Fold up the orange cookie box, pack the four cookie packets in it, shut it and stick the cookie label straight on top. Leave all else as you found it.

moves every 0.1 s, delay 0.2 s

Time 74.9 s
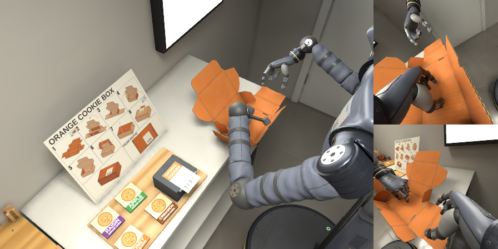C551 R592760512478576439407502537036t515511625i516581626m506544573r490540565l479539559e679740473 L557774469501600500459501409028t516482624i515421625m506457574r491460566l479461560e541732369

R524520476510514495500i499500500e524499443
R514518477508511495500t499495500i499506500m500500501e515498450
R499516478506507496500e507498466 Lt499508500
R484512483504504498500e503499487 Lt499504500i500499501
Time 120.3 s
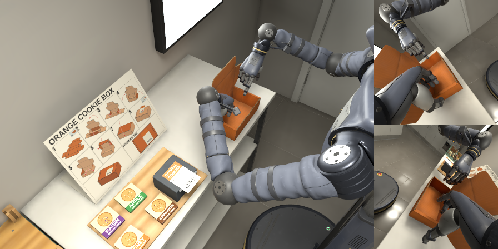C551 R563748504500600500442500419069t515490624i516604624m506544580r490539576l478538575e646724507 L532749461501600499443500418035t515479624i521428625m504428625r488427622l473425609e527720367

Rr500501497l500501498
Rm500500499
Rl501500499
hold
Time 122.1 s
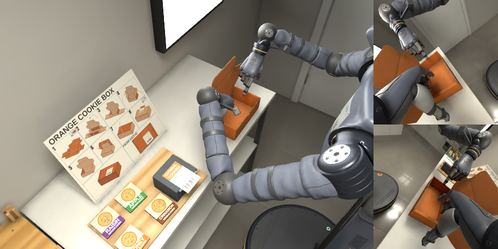C551 R563748504500600500442500419071t515488623i515605624m506544574r490540566l479539560e646724507 L532749461501600499443500418071t515512623i515394624m506456574r490460566l479462561e527720367

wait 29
R503500505497506499500t500501501i500498501 L493496484500494500500t500498501i500502501
R506499510494513498500t500503501i500497501 L486494468500488500500
R508498511493517497500 L486495463500485500500
R508499510494517496500t500504501i500496501 L490497467500483500500i500501500
R508500511494517496500t500505501i500493502r500500499 L492498470500482500500t500499500
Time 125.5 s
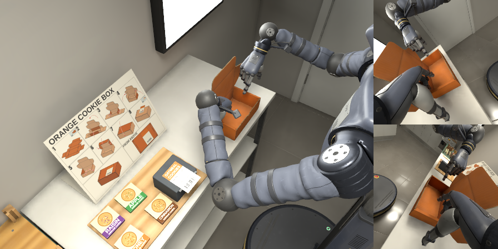C551 R564749507501600495435497424070t515489623i515604624m506544574r490540566l479539560e648724507 L529748454501600499450500413069t515511623i515396624m506456574r490460566l479461560e526720360

R507500512493517497500t500513503i500484503m500500498r500500498l500500498 L492499471500481500500i500501500
R507499512493516497500t500503501i500495501m500500499r500500499l500500499 L491500471499481500500i500497499
R508499511493516497500t500514502i500487501m500500498r500500498l500500498 L489500469499482500500i500496499
R508499511493517497500t500496498i500505498m500500501r500500501l500500501 L486499468500482500500
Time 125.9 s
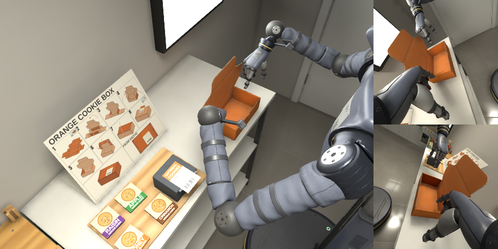C551 R568748511504599484418494444059t515496625i515595627m506544574r490540566l479539559e653725506 L525747441501600500475500403065t515509624i515402626m506456574r490460566l479461560e527722343

R508500511494517497500t500496498i500503498 L484500468500482500500
R508500511494516497500t500494498 L481500467500482500500
R508499511493516497500t500501499i500500499 L478501466499482500500t500499501
R508499511493517497500i500498500 L473502465499481500500
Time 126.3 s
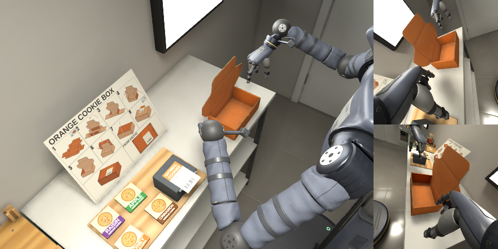C551 R571748516503596472405494469055t515498625i515593626m506544574r490540566l479539559e660725505 L518747426501600500506500400067t515509624i515398625m506456574r490460566l479461560e531721325

R508500510493517497500t500511501i501487501m500500498r500500499l500500499 L470502463499481500500
R507500509493516498500t500502500i500499500m500500501r499500500l501500500 L467502462500482500500
R507500509492516499500t500507500i500492500m500500499r500500499l500500499 L465502462500482500500
R507500508492516499500t499499499i499505499m500500501r500500501l500500501 L463502462499482500500
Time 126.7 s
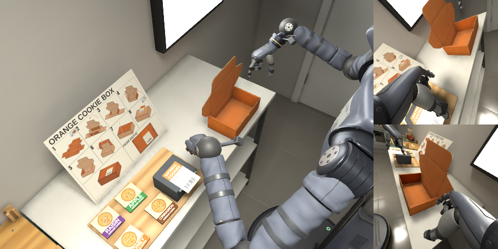C551 R574747520499593463400496491050t516502625i515589625m506544574r490540566l479539559e664725503 L508747412501600500530499405066t515509624i515398625m506456574r490460566l479461560e534717314

R507500507492516499500i500502500 L463502462499482501500
R507500506492516500500i500504500 L464503462500481501500
R507501505492516501500t500499500 L465504462500481500500
R507501504492516502500e509510484 L465509462499482500500
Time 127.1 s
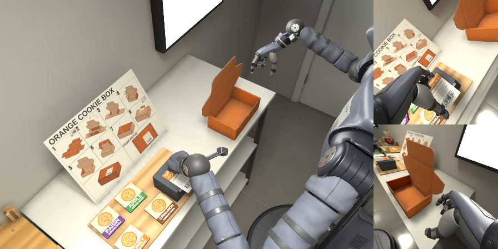C551 R577747523489587452402498519047t515505624i515589625m506544574r490540566l479539560e670727499 L490748394501600500557499418066t515508624i515398625m506456574r490460566l479461560e538710301

R506501504492516502500 L468517465499484500500
R505501503491516502500 L479533477500489500500
R505501502492515502500 L491543490500495501500
R504501501495509502500 L499531498
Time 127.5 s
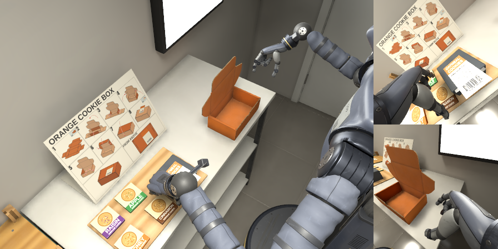C551 R579747525476581447408498539047t515504624i515589625m506544574r490540566l479539560e673731494 L477752380502600500575499433066t515508624i515398625m506456574r490460566l479461560e540707298

L500511500
hold
hold
L498509502t500499500i500501500l500500499
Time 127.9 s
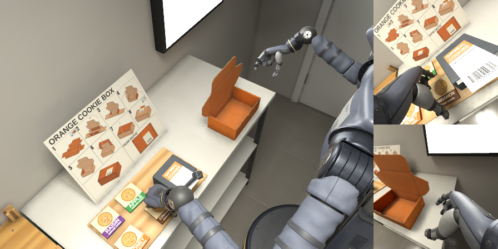C551 R581747525466576445415500552047t515504624i515589625m506544574r490540566l479539560e676733489 L475764377501600500577499437066t515508624i515398625m506456574r490460566l479461560e543712298

L496518504
L496521503t500495501i500505501m500500499r500500499
L498517501t500500501i499500500m501500500r499500500
L500509500t500502500i500499500m501500500r500500501
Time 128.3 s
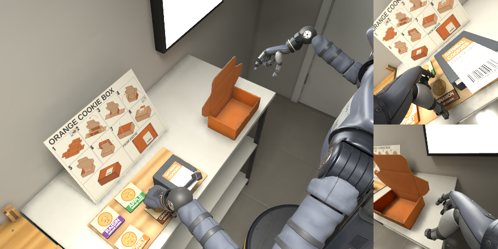C551 R580747525466576445414500552047t515504624i515589625m506544574r490540566l479539560e675733489 L474768378501600500577499437065t515508624i515399625m506456574r490460566l479461560e543714300

L501503500t500503499m500500501r500500501
hold
Lt500497500i500504500m499500500
Lt500496501i500504501m500500499r500500499
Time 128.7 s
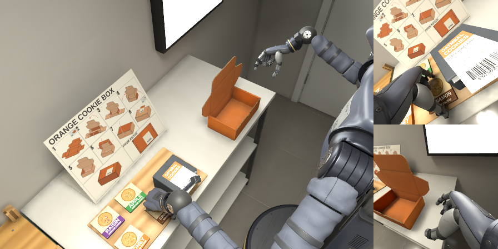C551 R580747525466576445414500552047t515504624i515589625m506544574r490540566l479539560e675733490 L473773378501600500577499437065t515507624i515399625m507456574r490460566l479461559e543716302

Lt500491502i500509502m500500497r500500497l500499498
Lt500490502i500509502m500500497l501500497
Lt500492501m500500497r500500497l501500497
Lm500500497r500500497l501499498
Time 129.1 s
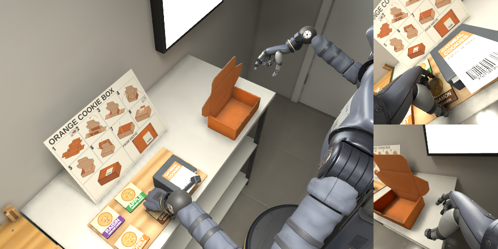C551 R580747525466576445414500552047t515504624i515589625m506544574r490540566l479539560e675733490 L473773378501600500577499437059t515503625i515403626m506456574r490460565l479461559e543716302

Lm500500497r500500497l500500498
Lm500500497r500500497l500500498
Lm500500497r500500497l500500498
hold
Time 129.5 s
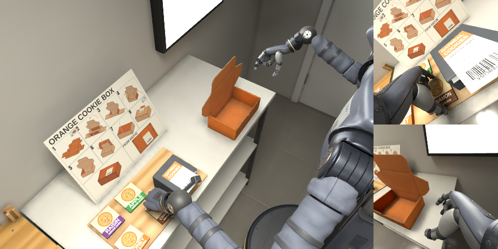C551 R580747525466576445414500552047t515504624i515589625m506544574r490540566l479539560e675733490 L474773378501600500577500437055t515501625i515405627m506456569r490460562l479460555e543716302

Lm500500497r500499497l500499498
hold
Lm500500497l500499498
L500496500
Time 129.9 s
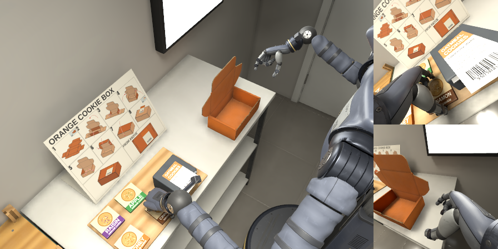C551 R580747525466576445414500552047t515504624i515589625m506544574r490540566l479539560e675733490 L474773378501600500577500437055t515501625i515405627m506456566r490460558l479460553e543716302

L500478500m500499498r499499499l500499499
L499457501
L499446500
L503447503r500498499
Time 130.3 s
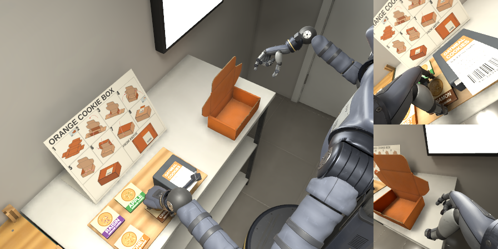C551 R580747525466576445414500552047t515504624i515589625m506544574r490540566l479539560e675733490 L474767378501600500577499437055t515501625i515405627m506456563r490459557l478459551e543714301

L513458513
L524472525500499500500
L533487534
L537497538500499500500
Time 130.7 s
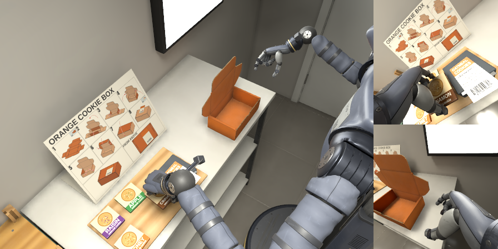C551 R580747525466576445414500552047t515504624i515589625m506544574r490540566l479539560e675733490 L477747382500600500578500437056t515501625i515405627m506455563r490457556l478458551e539707299

L539501540500499500500
L539501540500499500500
L539501539500499500500
L539502539500499499500
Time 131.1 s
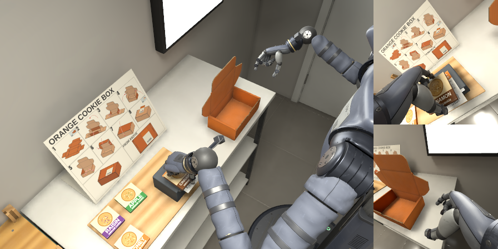C551 R580747525466576445414500552047t515504624i515589625m506544574r490540566l479539560e675733490 L495745400500600500579500438056t515501625i515405627m506455563r490457556l478458551e537718310

L539502540500499499500
L538501541500499500500
L536502542500499500500
L534502544500499500500
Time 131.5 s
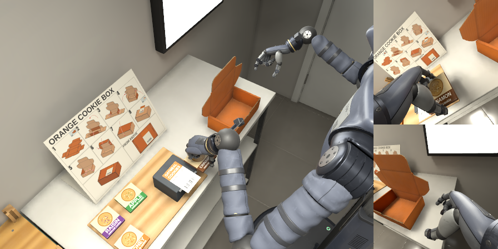C551 R580747525466576445414500552047t515504624i515589625m506544574r490540566l479539560e675733490 L510746415500600500580499440056t515501625i515405627m506455563r490457556l478458551e537726323

L532502545500499500500
L530503546500499500500
L528503548
L526502549500499500500e508502551
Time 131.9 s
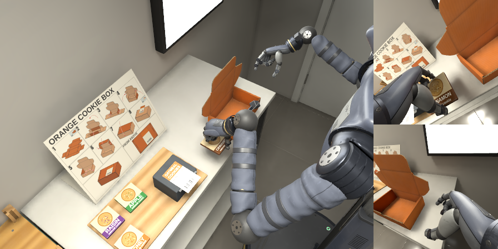C551 R580747525466576445414500552047t515504624i515589625m506544574r490540566l479539560e675733490 L526747437500600500581500441056t515501625i515405627m506455563r490457556l478458551e540735350

L526502549
L525502549
L525503549
L525502549501499500500e514491545
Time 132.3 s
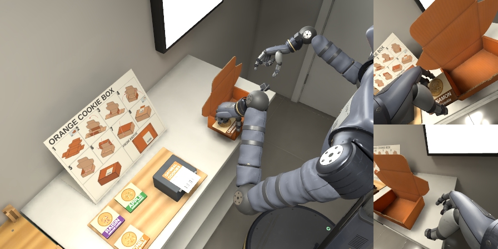C551 R580747525466576445414500552047t515504624i515589625m506544574r490540566l479539560e675733490 L536748455500600499581499442056t515501625i515405627m506455563r490457556l478458551e544735366

L525502549e505482544
L525502549e497473543
L524505548e496468542
L520508545500499499500e499467540
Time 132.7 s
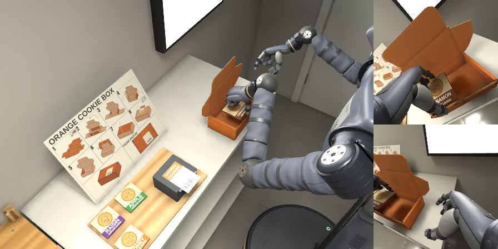C551 R581747525466576445414500552047t515504624i515589625m506544574r490540566l479539560e675733490 L547749477500600499582500443056t515501625i515405627m506455563r490457556l478458551e549731386

L509516533e497473527
L498521519e494482513
L494516507e494492503
hold
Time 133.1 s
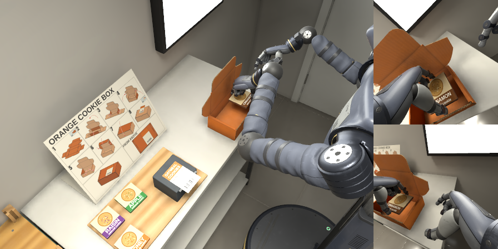C551 R581747525466576445414500552047t515504624i515589625m506544574r490540566l479539560e675733490 L553754493500600499583499444056t515501625i515405627m506455563r490457556l478458551e548717403

L499500499501500500500
hold
L501502500
L501514499e497497500
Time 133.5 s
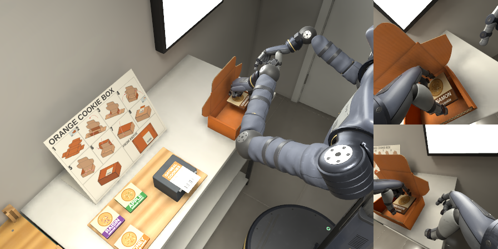C551 R580747525466576445414500552047t515504624i515589625m506544574r490540566l479539560e675733490 L552757494500600500583500444056t515501625i515405627m506455563r490457556l478458551e547715403

L501527499e494494500
L499531498e496496500
R500500500 L499529499e501502499
L500524499e504505499
